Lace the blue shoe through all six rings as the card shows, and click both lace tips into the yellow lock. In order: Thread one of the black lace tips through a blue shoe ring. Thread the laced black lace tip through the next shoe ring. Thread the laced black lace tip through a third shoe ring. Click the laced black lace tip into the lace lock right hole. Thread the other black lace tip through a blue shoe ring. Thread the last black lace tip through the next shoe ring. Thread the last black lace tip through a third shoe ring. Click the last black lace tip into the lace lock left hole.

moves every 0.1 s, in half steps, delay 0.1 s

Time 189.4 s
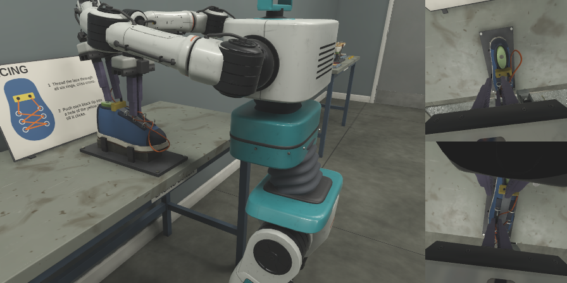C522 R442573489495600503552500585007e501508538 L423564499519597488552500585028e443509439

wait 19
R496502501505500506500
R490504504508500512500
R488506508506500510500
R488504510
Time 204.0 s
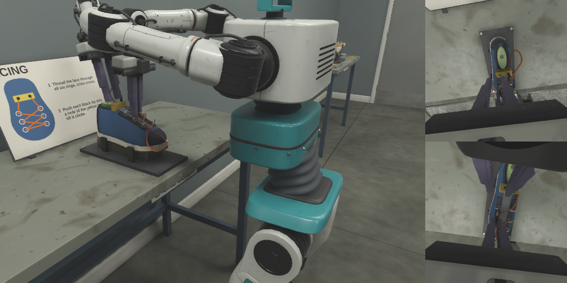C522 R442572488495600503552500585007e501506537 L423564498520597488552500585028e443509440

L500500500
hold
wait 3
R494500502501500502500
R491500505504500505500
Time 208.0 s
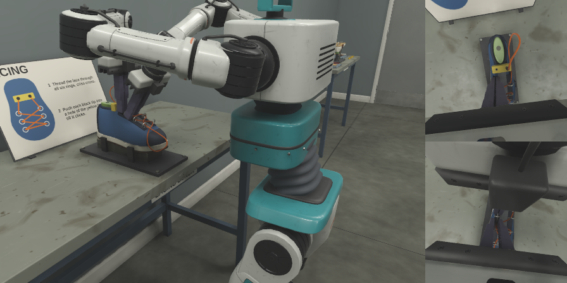C522 R437575491451582530552501585012e503498535 L430573496494600504552500585002e436510419

R513478494504500505500 L498500501506500510500e500490487
R519472489507500508500 L497500500510500518500
R519482486508500512500 L499496498515500524500
R515494490510500515508 L500494500518500527500
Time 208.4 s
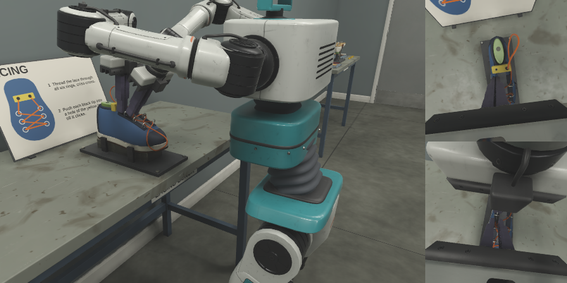C522 R439572490448579532552500585012e504495534 L429573497486599508552500585002e436508416

R515498493510500515500 L498492501519500528500
R515498493509500513500 L498492501518500530500
R512498492508500512500 L500492500516500528500
R508500493505500509500 L498492501514500522500
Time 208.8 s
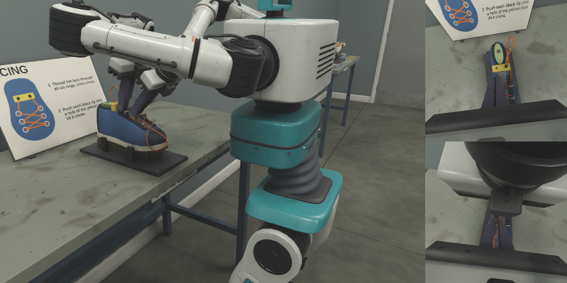C522 R442570488440571537552500585012e504493530 L429571497465591521553500585002e436507409

L497492503509500513500e502492490
R500500500 L493490504505500506500
L490488506503500503500
L488484508503498503500
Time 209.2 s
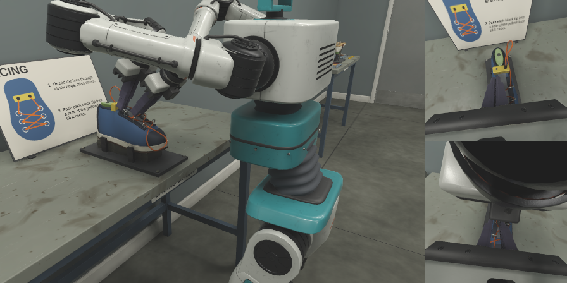C522 R443571488437568538552500585020e503493528 L429569497455585528553500585002e437506407

L487482509501500504500
L485478510502500506500
L482472510504500505500
R498500501 L481466511504500505500
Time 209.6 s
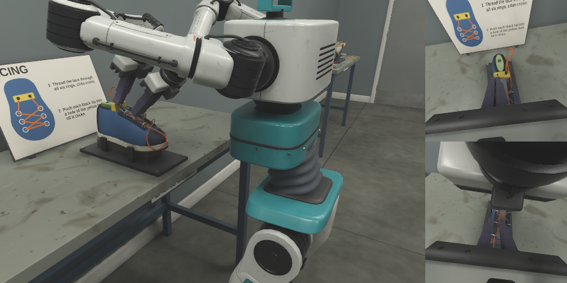C522 R443570488437568538552500585020e503493528 L426565499452583529552500585002e437505407

R497498503 L479462513504500505500
R494494505 L479464513502500506500
R490490506 L485474510
R488492508499500498500 L494488505500500500500
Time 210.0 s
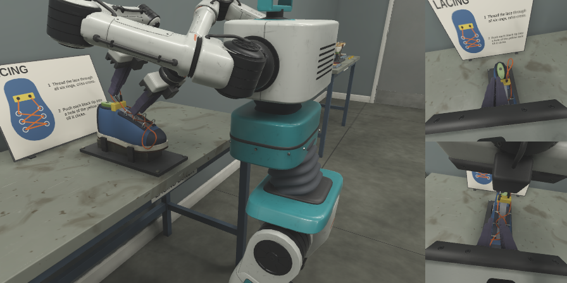C522 R443570488437568538552500585020e504492528 L422558501450581531552500585002e438503407

R491494505 L498496501499500496500
R490492506 L500502500494500490500
R485488510499500498500 L502504499488500484500
R481484514 L502506499485500476500
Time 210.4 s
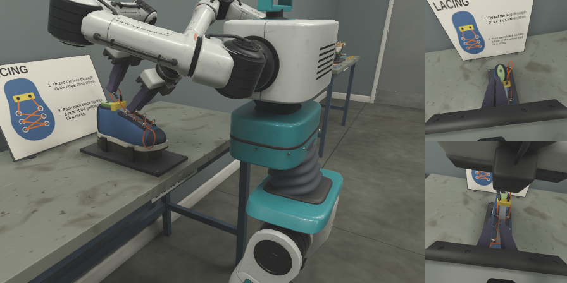C522 R440568489438568538552500585020e504492530 L421557502453583529552500585002e438502409

R478482514499500498500 L503508497484500472500
R475480514500500497500 L504508499482500470500
R475478517500500497500 L504508499481500469500
R476480515499500498500 L504508499481500472500e505500543
